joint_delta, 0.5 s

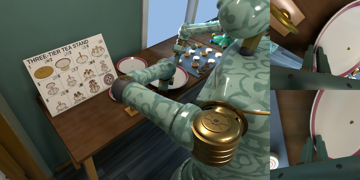R joints 67 80 -75 93 133 -82 -150, 426 -422 58, 0 42 -91, 3 91 42, 8. L joints 91 -7 -105 90 84 -64 144, 389 -188 56, 14 -39 -91, 30 -86 42, 8. Torso joints 293. Base. Camera 87 555 752, 41 -62 -67, -84 -55 0

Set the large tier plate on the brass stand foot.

R498498500505493503491492 L499496502492506500499492 B500500500
